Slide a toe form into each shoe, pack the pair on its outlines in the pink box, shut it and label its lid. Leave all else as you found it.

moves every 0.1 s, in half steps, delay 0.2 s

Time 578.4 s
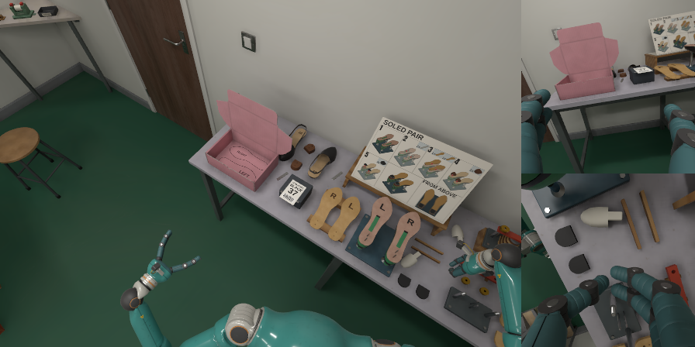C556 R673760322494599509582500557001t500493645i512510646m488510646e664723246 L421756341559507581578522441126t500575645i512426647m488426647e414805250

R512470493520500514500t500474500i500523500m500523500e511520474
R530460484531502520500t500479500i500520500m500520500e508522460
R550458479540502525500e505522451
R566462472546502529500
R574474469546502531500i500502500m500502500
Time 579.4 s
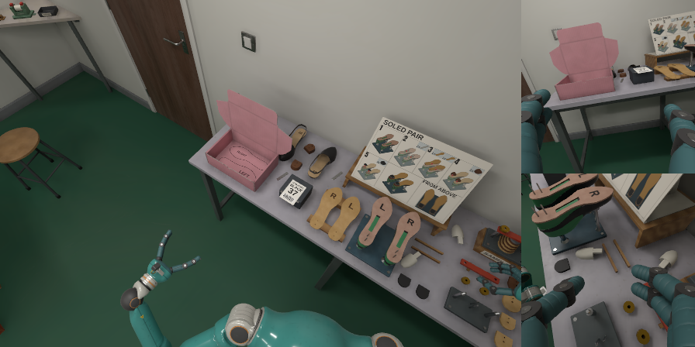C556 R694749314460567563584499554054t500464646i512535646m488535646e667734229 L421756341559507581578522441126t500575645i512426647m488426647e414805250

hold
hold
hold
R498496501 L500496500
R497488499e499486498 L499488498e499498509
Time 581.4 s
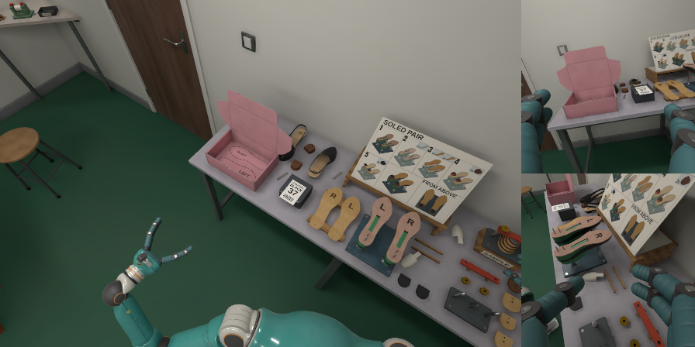C556 R695718313456559568584499554054t500464646i512535646m488535646e667709226 L421724341559506581578523441126t500575645i512426647m488426647e411782257

R500454500e501456497 L499454498e498460507
R499452498e500454496 L500452500e498458507
R499454498e500452496 L500454500e498460505
R500456500e500454496 L500458500502500499500e500462504
R500456500e502456495 L500458500e500462504
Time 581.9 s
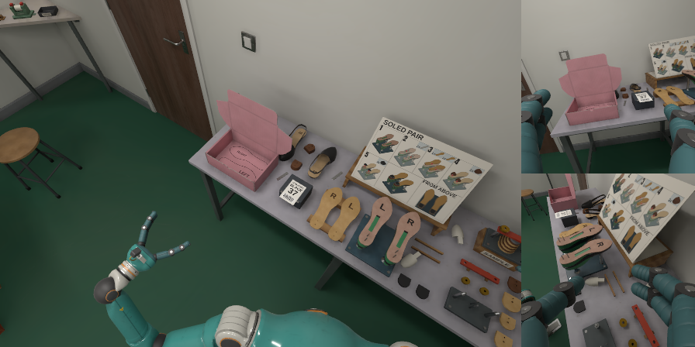C556 R695706312456559568584499554054t500464646i512535646m488535646e668697225 L421712341559506581578523441126t500575645i512426647m488426647e410771259

R500458500e502456495 L500458500e500460506
R501466502e502456495 L500462500499500503500e500462504
R501478504e502460495 L501474502e503470503
R501490504498500501500e502474499 L501486504498500501500e503482503
R502500506 L501498504e501492504
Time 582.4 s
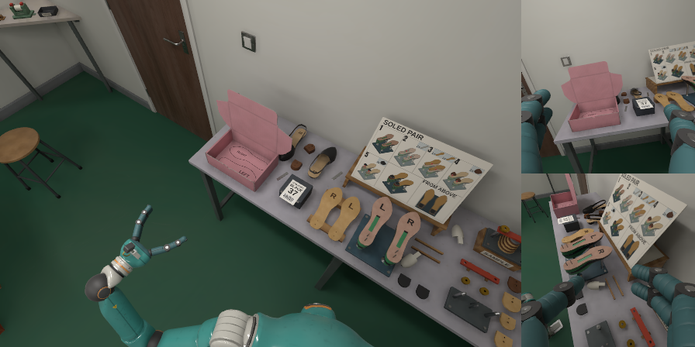C556 R695695312456559568584499555054t500464646i512535646m488535646e668685224 L421701341559506580578523441126t500575645i512426647m488426647e410761260

R501504504 L501502502498498501500e499498503
R500496500
L499496498500500500500
hold
R499496496498502501500
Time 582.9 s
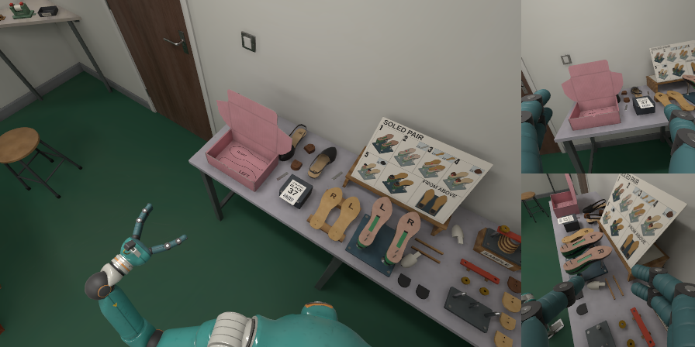C556 R695696313456559567584500555054t500464646i512535646m488535646e669682225 L421701342558508581578523442126t500575645i512426647m488426647e410759261

R492494479490506506500
R485494461480512510500
R473506448468520517500
R461524444459526522500
R456550457455532522500
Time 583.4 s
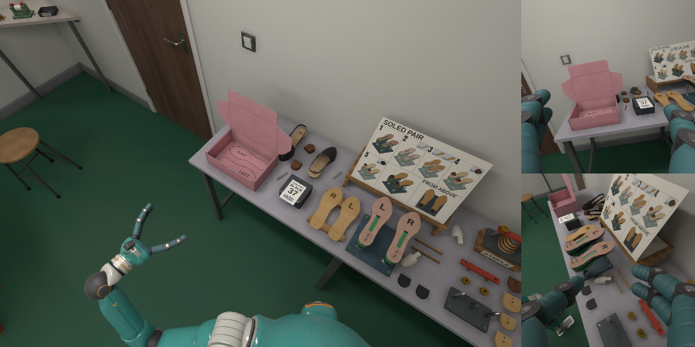C556 R693695308457564564587510548054t500464646i512535646m488535646e667680222 L421701342559508581578522441126t500575645i512426647m488426647e410759261

R454572475454534520500
R454590492456534519500
R455598507460532518500
R458600518463532514500
R463600527465532509500
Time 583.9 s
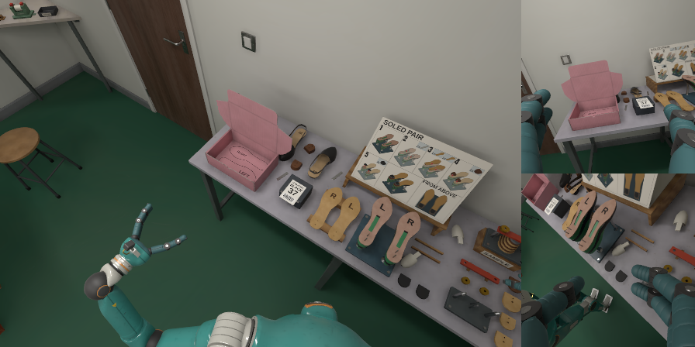C556 R681713300461579547592539510054t500464646i512535646m488535646e660672212 L421701341559508581578522441126t500575645i512426647m488426647e410759261

R466600535467530509500
R468600540469530508500
R471598546470532505500
R475596551471532503500
R477594556471532503500
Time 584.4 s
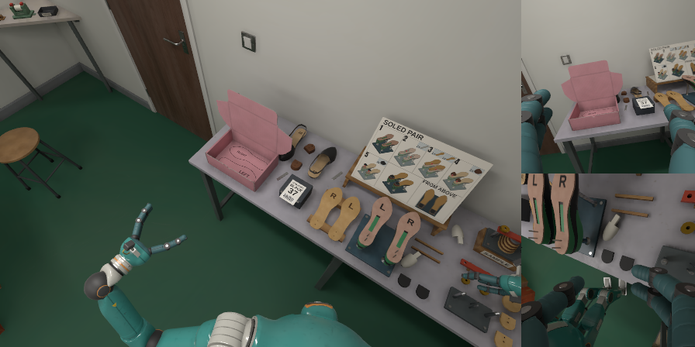C556 R672741308465589531585543471054t500464646i512535646m488535646e664675220 L421701341559508581578522441126t500575645i512426647m488426647e410759261

R480592564471534503500
R484588570470536501500
R488582575470536499500e520604602
R496574583467538498500e502590617
R500564590468540495500
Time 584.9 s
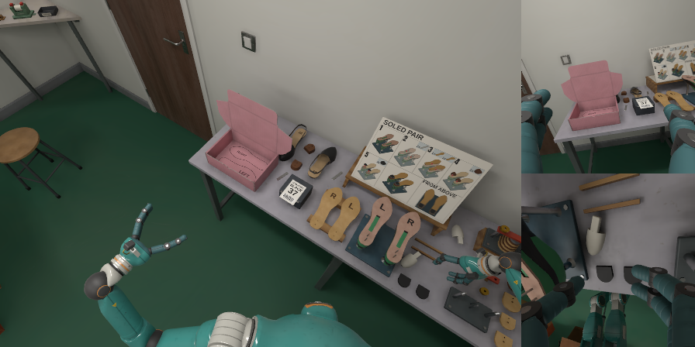C556 R666766324471594515570532436054t500464646i512535646m488535646e675699239 L421701341559508581578523441126t500575645i512426647m488426647e410759261

R506546581476532494500
R508528565486518497500
R508512538495508498500
hold
hold
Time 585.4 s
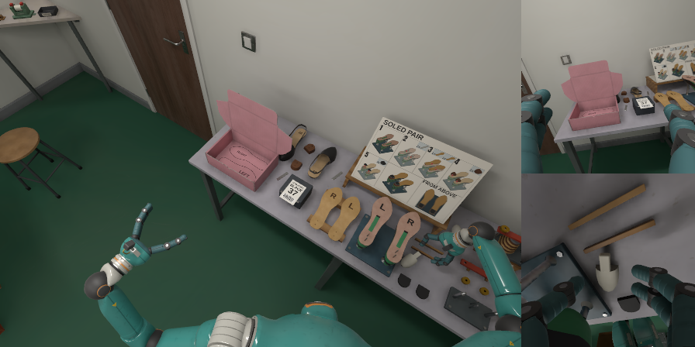C556 R667779344475597501551514415054t500464646i512535646m488535646e671717268 L421701342559508581578522441126t500575645i512426647m488426647e410759261

hold
R491524499497500499500t500503500i500497500m500497500
R480548499495500498500t500505500i500495500m500495500
R478556500495498498500t500505500
R486546501t500505500i500495500m500495500
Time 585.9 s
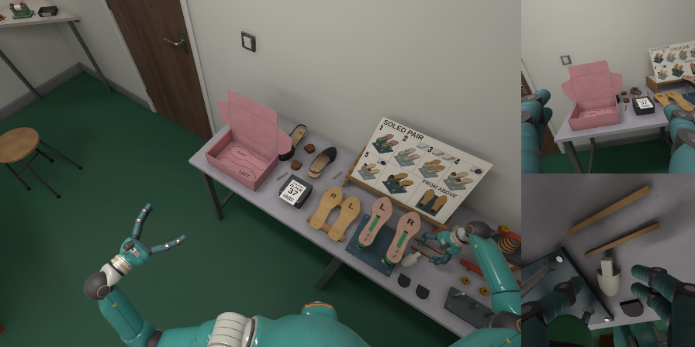C556 R666783344477597500550512414052t500465646i512534646m488534646e670718270 L421701341559508581578523441126t500575645i512426647m488426647e410759261

R491540499t500505500i500495500m500495500
R493534498t500505500i500495500m500495500
R496520500t500505500i500495500m500495500
Rt500505500i500495500m500495500
Rt500505500i500495500m500495500
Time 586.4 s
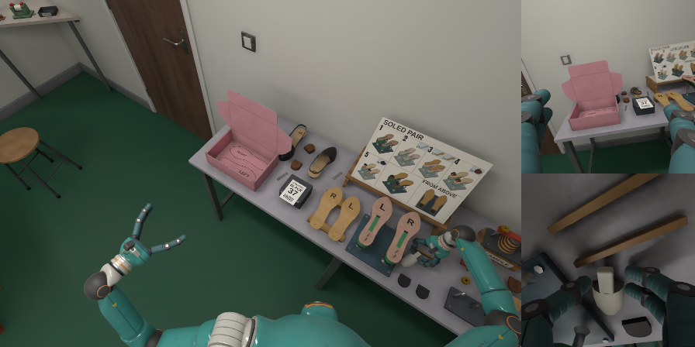C556 R663794344478597498551510415037t500473646i512526646m488526646e669724272 L421701341559508581578522441126t500575645i512426647m488426647e410759261

Rt500505500i500495500m500495500
Rt500505500i500495500m500495500
Rt500505500i500495500m500495500
Rt500505500i500495500m500495500
Rt500505500i500495500m500495500
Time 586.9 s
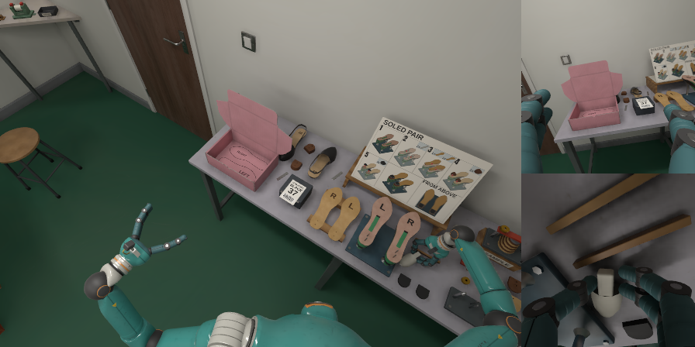C556 R663794344478597499551510415022t500480646i512519646m488519647e669724272 L421701341559508581578523441126t500575645i512426647m488426647e410759261

Rt500501500i500500499m500495500
Ri500501500m500495500
Rt500500499m500494500
Rt500503499i500499500m500499500
Rt500507498i500496499m500498499
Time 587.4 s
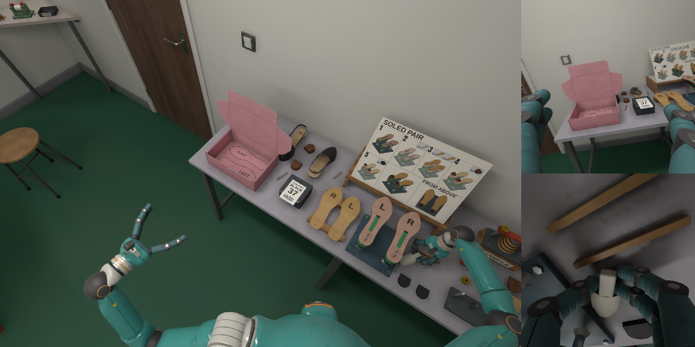C556 R663794344478597499551510415017t500482646i512518647m488514647e669724272 L421701341559507581578522441126t500575645i512426647m488426647e410759261

Rt500509497i500495498m500497498
Rm500495497
Ri500495499
Ri500495499m500494498
R500498500t500506498
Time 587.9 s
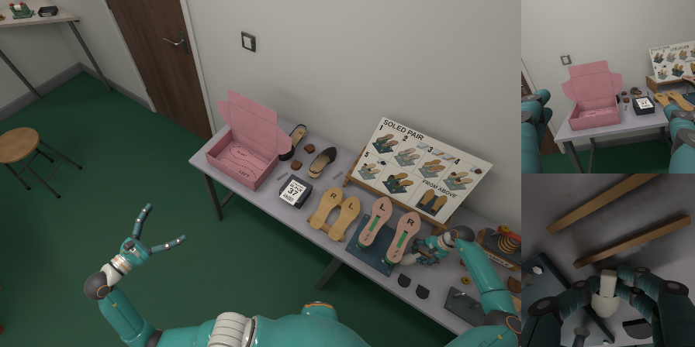C556 R663794344478597499551510415014t500484645i512518646m488514647e669724272 L421701341559507581578522441126t500575645i512426647m488426647e410759261

R501484497m500495498
R505466496t500505499
R510446494i500496499
R512432491m500496499
R511418489t500505498
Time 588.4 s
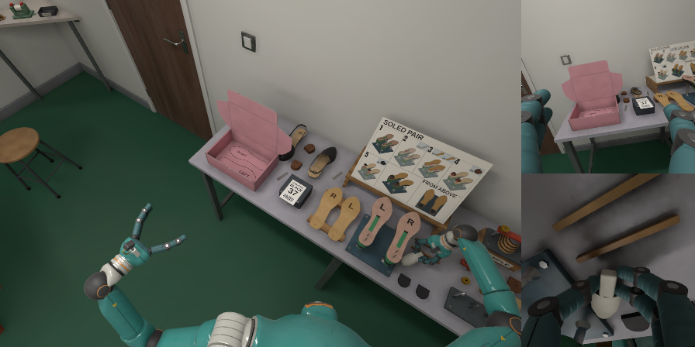C556 R663790343478598499551510415015t500484646i512517647m488513646e669723271 L421701341559507581578522441126t500575645i512426647m488426647e410759261

R511408489
R511400489
R504394488
R493392488
R485394489t500504499
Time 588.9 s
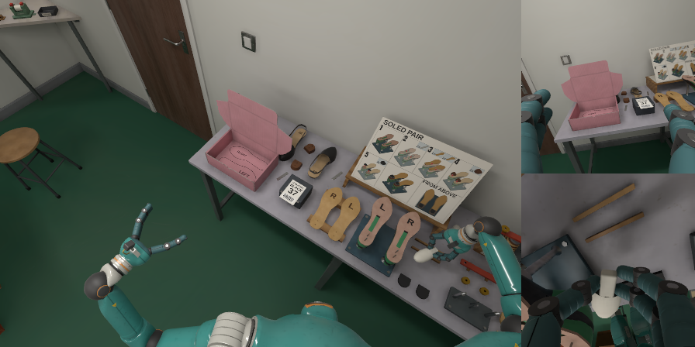C556 R666766341478598499551511415015t500484646i512517647m488514647e671712267 L421701341559507581578523441126t500575645i512426647m488426647e410759261

R469400491
R452408493
R447434495
R450458498
R468482500
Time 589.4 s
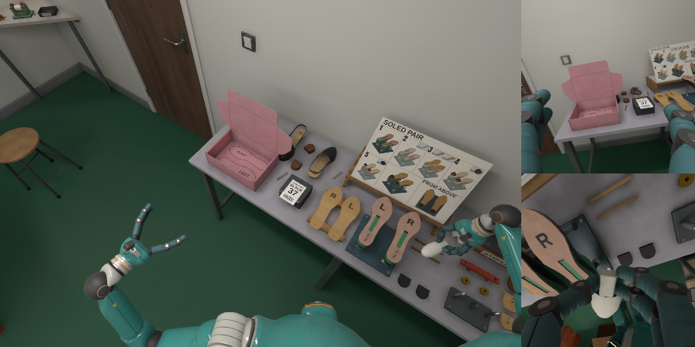C556 R658739338478598499551511415015t500483646i512517647m488514647e671702267 L421701341559507581578523441126t500575645i512426647m488426647e410759261

R487494501
hold
hold
hold
B503502501
R500502500499500498500 B507506504
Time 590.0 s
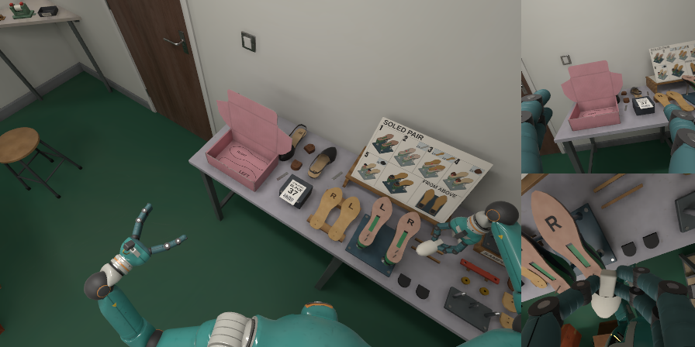C556 R653735338478597499551511414015t500483646i512517647m488514647e671700268 L421701341559507581578522441126t500575645i512426647m488426647e410759261

B513511508
B519515511
B525519514
B529523517
B533527520
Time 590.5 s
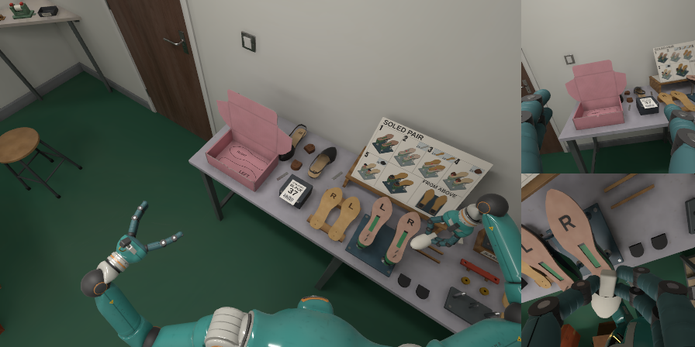C556 R648735346478598498552510415015t500483646i512517647m488514647e667700276 L416701345557507582579523443126t500575645i512426647m488426647e407759264

B537531522
B541534524
B543536525
B545537526
B547538527
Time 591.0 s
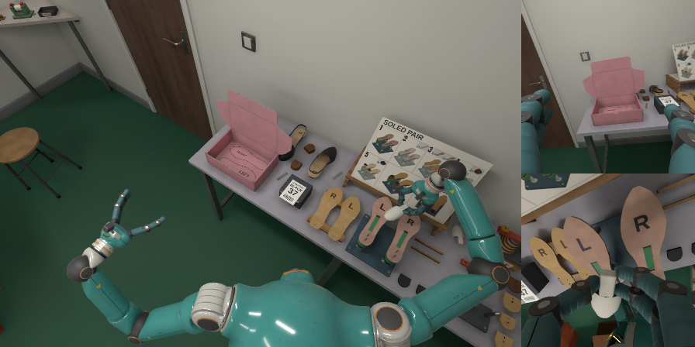C556 R630735376479598497559510420015t500483646i512517647m488514647e654700308 L399701357551507586583523449126t500575645i512426647m488426647e396759276

B547539528
B547539528
B547539528
B546538527
B543536526
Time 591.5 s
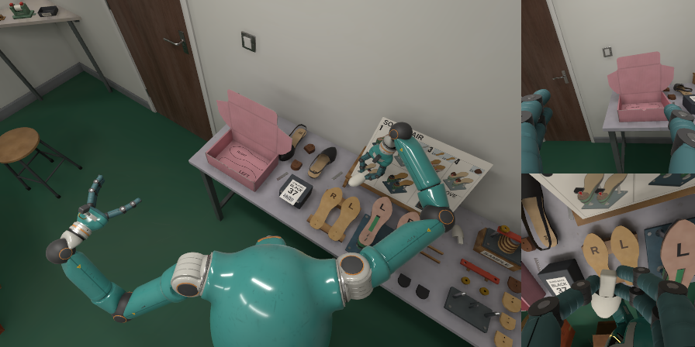C556 R601736415479598494567510426015t500483646i512517647m488514647e632700349 L373701372541508591588522458126t500575645i512426647m488426647e378759291

B541533524
L501498497 B538531522
B534528520
B529524518
B525520515
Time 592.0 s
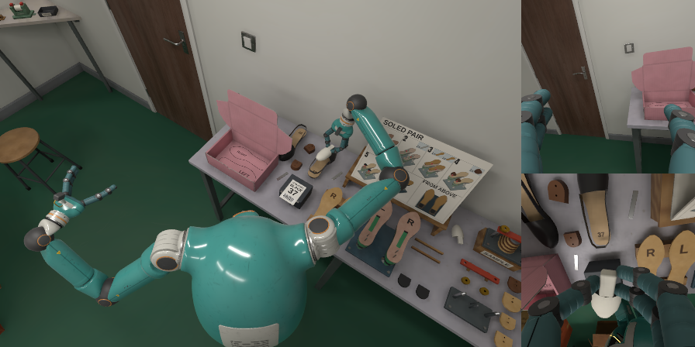C556 R571735447480598492573510433015t500483646i512517647m488514647e609700385 L348701383533508594591522466126t500575645i512426647m488426647e361759303

R503498497 B520516511
B514511508
B509507505
hold
hold
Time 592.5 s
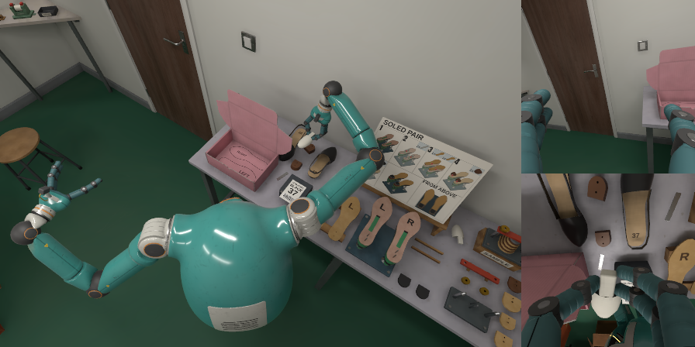C556 R554735463480598491577510437015t500483646i512517647m488514647e594700403 L334701388528508596593522471126t500575645i512426647m488426647e352759309

hold
hold
hold
hold
hold
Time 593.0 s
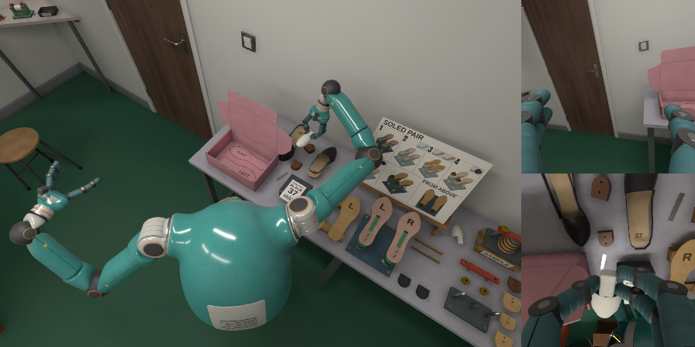C556 R553735464480598491577510437015t500483646i512517647m488514647e594700404 L334700388528507596593523471126t500575645i512426647m488426647e351759309

R501498502
R499492513507494495500
R499488530513488489500
R499498558516484485500
R501514581516484485500
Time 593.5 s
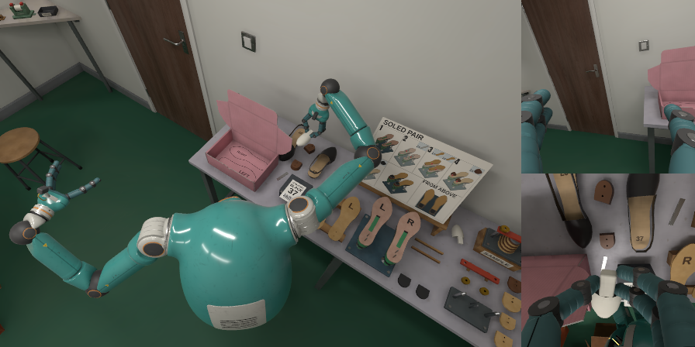C556 R553734466483598494579510440015t500483646i512517647m488514647e593700405 L334701388528507596593523471126t500575645i512426647m488426647e351759309

R500528590515486488500
R500536590515488488500t500505498i500496498
R501544585514488486500t500506498i500495498m500495498
R501550579512488487500
R501550558510492492500
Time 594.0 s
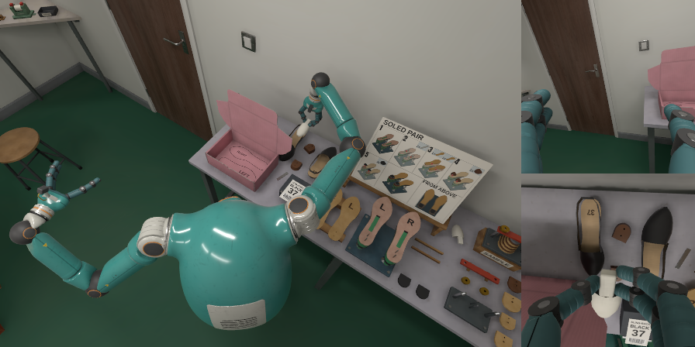C556 R553740488495600505587507452015t500484646i512517647m488514647e582702416 L334701388528508596593522471126t500575645i512426647m488426647e351759309

R501546536
R502528516t500505499i500496499
Rt500504499m500496499
R500500500i500497499
hold
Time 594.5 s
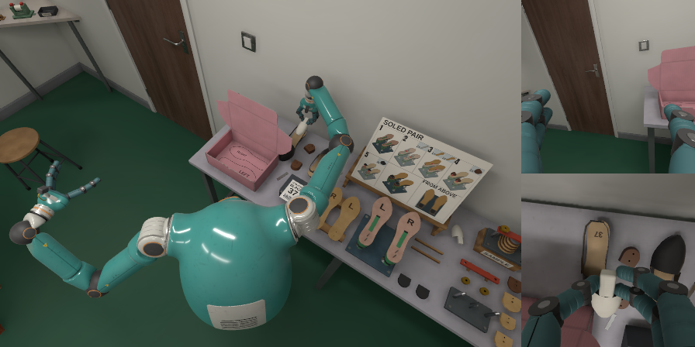C556 R553750499499600510590505457015t500483646i512517646m488513647e573706423 L334701388528508596593523471126t500575645i512426647m488426647e351759309

R501504502
R498518507502500499500
R495536515504500499500
R491556521506500498500
R487568528507498497500
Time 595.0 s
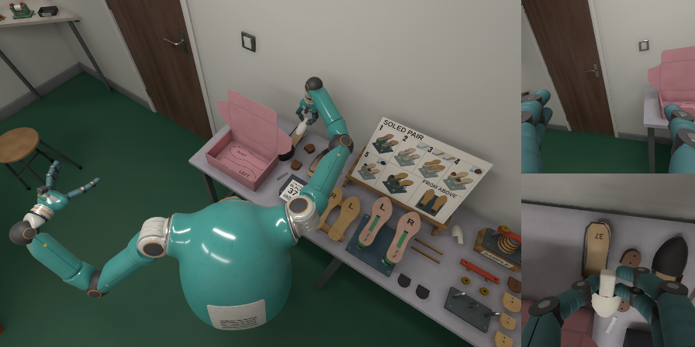C556 R553753500500599511590505457015t500483646i512517646m488513647e573707423 L334701388528507596593523471126t500575645i512426647m488426647e351759309

R488574530507498495500
R488576530507500497500
R487576527507500497500
R487572522506498498500
R482560505499498503500
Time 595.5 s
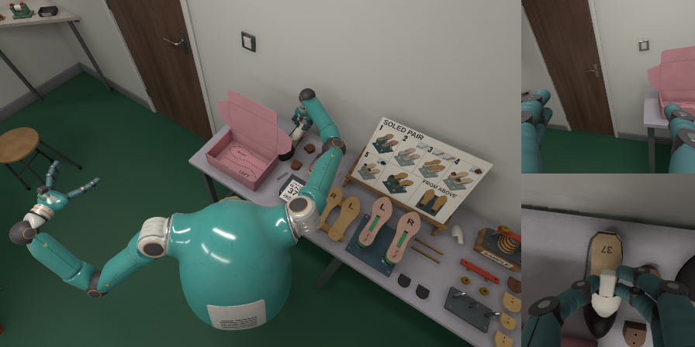C556 R550772507502599517590505458015t500483646i512517646m488513647e569715425 L334701388528508596593522471126t500575645i512426647m488426647e351759309

R477548485490500508500
R475534473487500511500
R475526469487500511500
R480518469487500510500
R482514475488500509500
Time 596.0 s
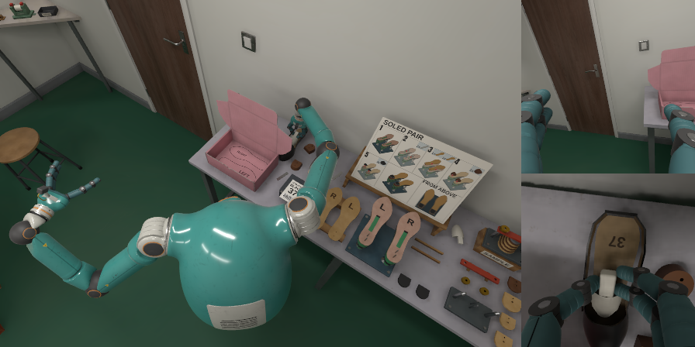C556 R544786505497599511590508458015t500483646i512517646m488513647e564722426 L334701388528507596593522471126t500575645i512426647m488426647e351759309

R484516476488500509500
R488516479488500509500
R493516488488500509500t500506498
R496516495490500506500i500497499m500495498
R499516496493500505500
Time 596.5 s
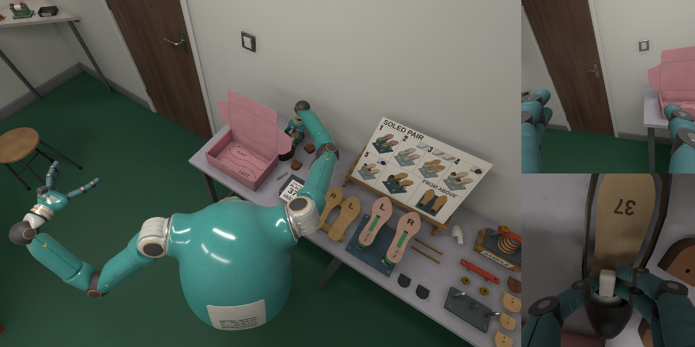C556 R539788499489599501590510457015t500483646i512516646m488513647e564725426 L334701388528507596593522471126t500575645i512426647m488426647e351759309

hold
hold
hold
R500500500500500500500
hold
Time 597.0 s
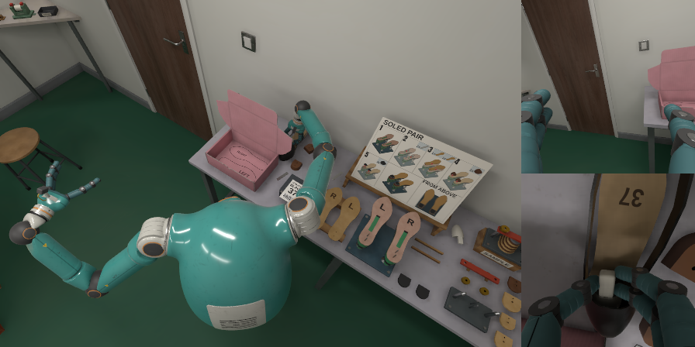C556 R539790498487599497590510457014t500483646i512515646m488513647e562725427 L334701388528507596593522471126t500575645i512426647m488426647e351759309

hold
hold
R500500500
hold
hold
hold
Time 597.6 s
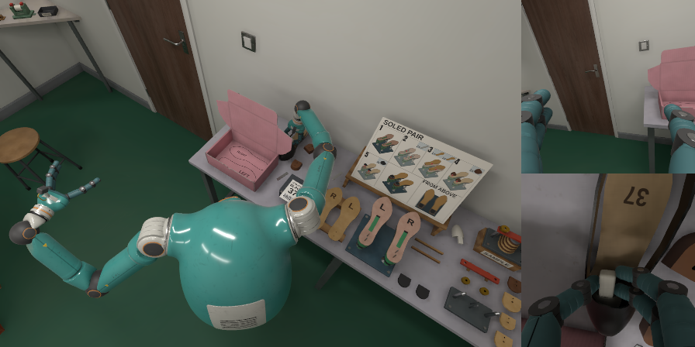C556 R538790498487599497590510457014t500483646i512516646m488513647e562725427 L334701388528507596593522471126t500575645i512426647m488426647e351759309

hold
R502502499t500503499i500499500m500498499
R504506500t500499500i500500499m500501500
R506506500t500498500i500502500m500502500
Rt500497500i500504500m500503500
R502506499t500497500m500503500
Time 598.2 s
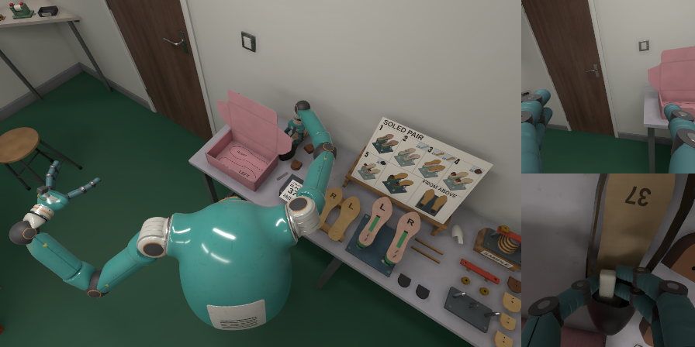C556 R539790498487599497590510457015t500483646i512516646m488514647e562725427 L334701388528507596593523471126t500575645i512426647m488426647e351759309

Rt500497500i500505501
Rt500496500i500507501m500502500
Rt500495501i500508501
R502504499502502499500i500509501
R502502499505506496500t500494502i500510502m500501500
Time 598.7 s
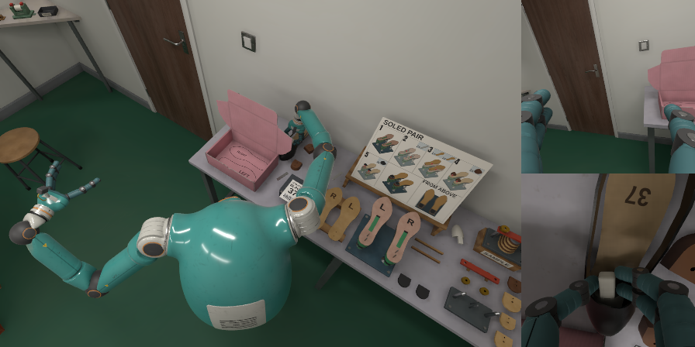C556 R539790498488599497590510457017t500482645i512515645m488517647e562725427 L334701388528507596593522471126t500575645i512426647m488426647e351759309

R502496499510512487500i500511502
R503490497517520478500t500493502
R504486499520522475500t500493502i500511502
R503486503520522475500t500495501i500506501
R509488512516516481500t500499500i500502501
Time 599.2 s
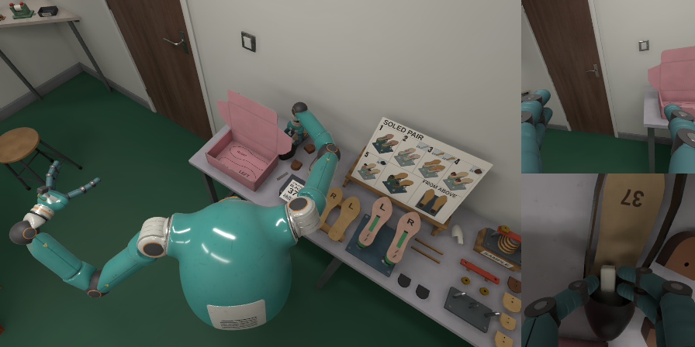C556 R540789498498600506587505450024t500479646i512522646m488518647e567725425 L334701388528507596593522471126t500575645i512426647m488426647e351759309

R514490520509508490500t500504499i500496500m500501500
R518494525i500494500
R515496522500502500500t500504499i500494500
R510498513i500495500
R504498505
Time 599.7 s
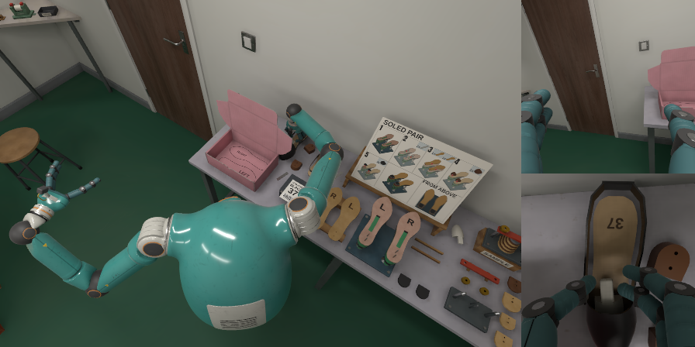C556 R543786502513598517580500441026t500478646i512524647m488519647e567722425 L334701388528507596593523471126t500575645i512426647m488426647e351759309

hold
hold
Rt500502500i500498500m500499500
R501502502t500506500i500494500m500495500
R503502503500502500500
R504504505500506500500t500506500i500494500m500495500
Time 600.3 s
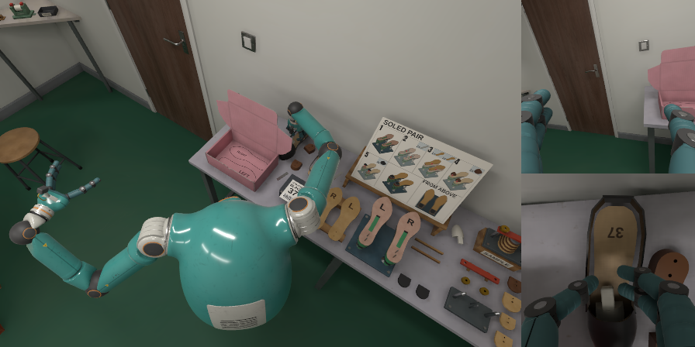C556 R544785504512598517580500440020t500481646i512518647m488518647e566722425 L334701388528507596593523471126t500575645i512426647m488426647e351759309

R505504507500506500500t500506500i500494500m500495500
R505504509500506500500t500506500i500494500m500495500
R503504507500506500500t500506500i500494500m500495500
R505508507500506500500t500505500i500494500m500494500
R504510505500506500500m500494500
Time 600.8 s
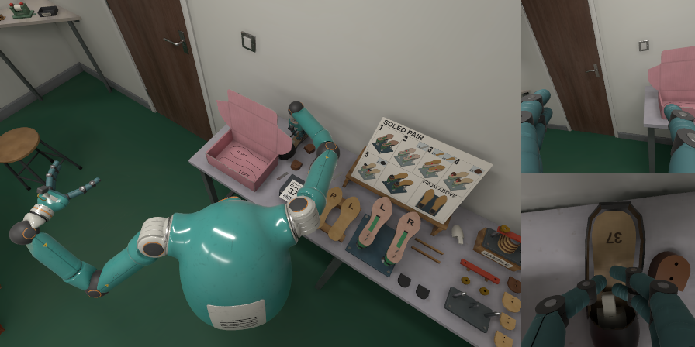C556 R545786505513598516577500436002t500490646i512509647m488511647e564723426 L334701388528507596593523471126t500575645i512426647m488426647e351759309

R501514502t500503499i500497499m500498499
R497518499t500505498i500496498m500497499
R493516492t500506497i500495497m500497498
R488510485t500505498i500496498
R487506484t500502499i500498499m500499499
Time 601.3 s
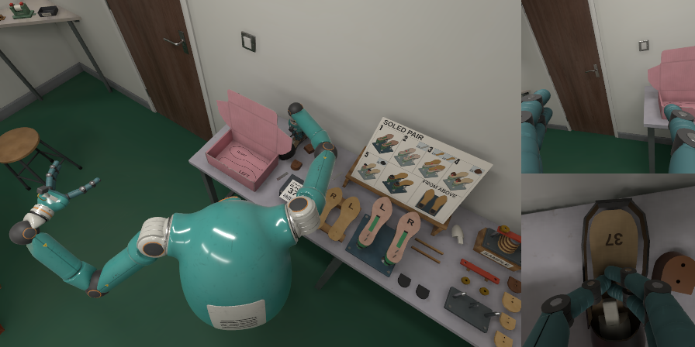C556 R546790506514598516575500434000t500495645i512504647m488506646e562724427 L334701388528507596593522471126t500575645i512426647m488426647e351759309

R487506484m500499500
R489504487
R493504492
R496502495
hold
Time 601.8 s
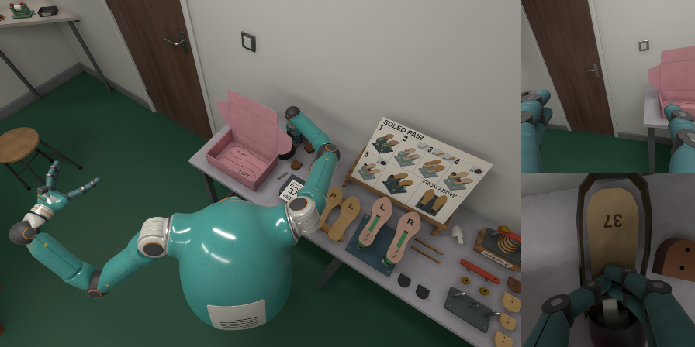C556 R542791502514598516575500434000t500495645i512504647m488506646e565725425 L334701388528507596593523471126t500575645i512426647m488426647e351759309

hold
hold
hold
R501484504
R505466507t500497500i500502500m500503500
R508446510t500484501i500516501m500516501
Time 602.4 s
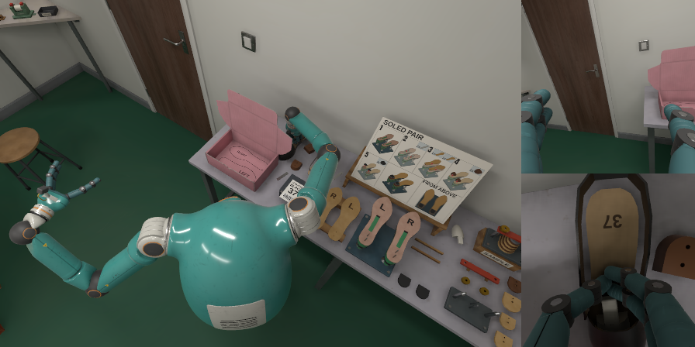C556 R542792501514598516575500434000t500495645i512504647m488505646e565725425 L334701388528507596593523471126t500575645i512426647m488426647e351759309

R511436511t500476501i500524501m500521501
R514422514t500473500i500527500m500526500
R514412514
R511400511
R507392508
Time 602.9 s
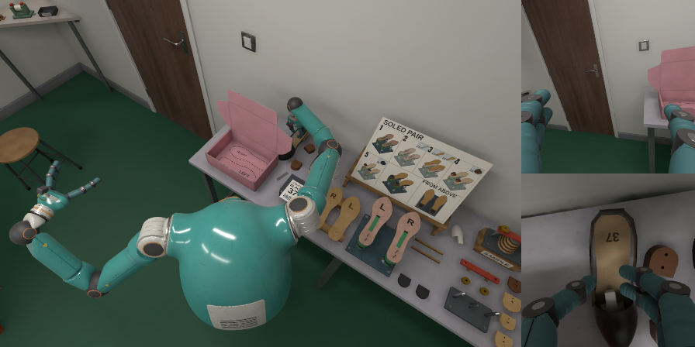C556 R544777504514598516575500434034t500473646i512525648m488525647e566718426 L334701388528507596593523471126t500575645i512426647m488426647e351759309

R504388505m500501500
R501386502
R499386498
R497386497
R496388495
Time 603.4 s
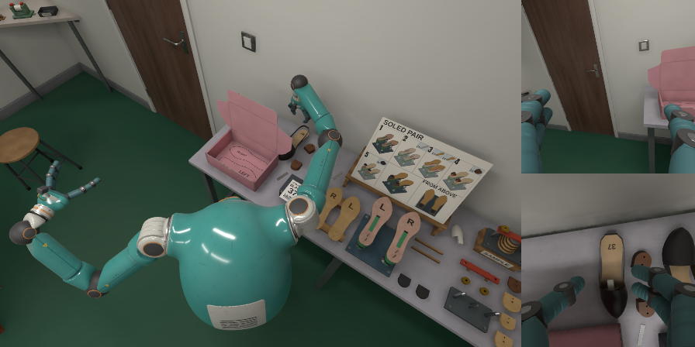C556 R546748506513598516575500434054t500464646i512535647m488535647e563704428 L334701388528507596593523471126t500575645i512426647m488426647e351759309

R493392492
R493410492
R493434494
R497464497
hold
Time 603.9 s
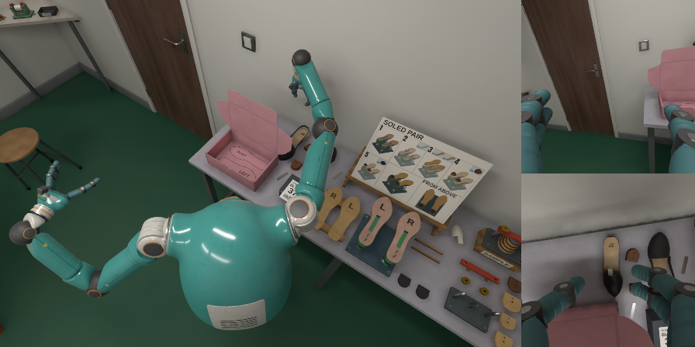C556 R545719505513598516575500434054t500464645i512535647m488535647e555688428 L334701388528507596593523471126t500575645i512426647m488426647e351759309

hold
hold
hold
B498498499
B493494497
B488490494
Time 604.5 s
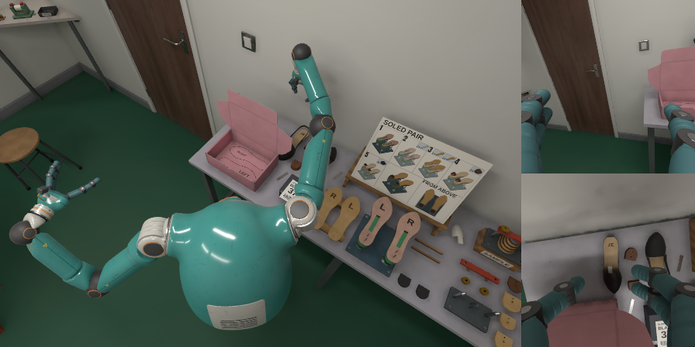C556 R544715504514598515575500434054t500464645i512535647m488535647e553685428 L334701388528507596593522471126t500575645i512426647m488426647e351759309

B483486492
B479482490
B475479488
B471476485
B467473484
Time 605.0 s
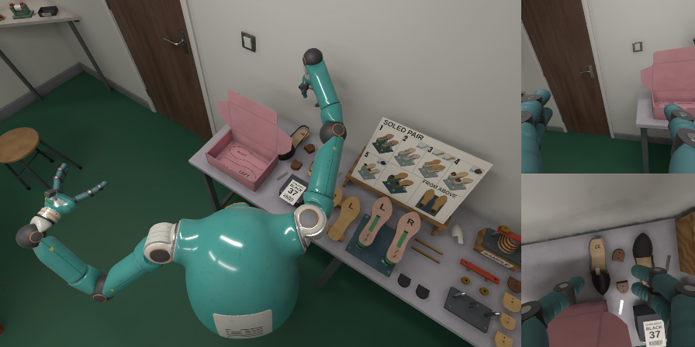C556 R557715495514598515573500432054t500464645i512535647m488535647e561685420 L343701385530507595592522469126t500575645i512426647m488426647e357759306

B464470482
B461468481
B458466480
B456464479
B455463478
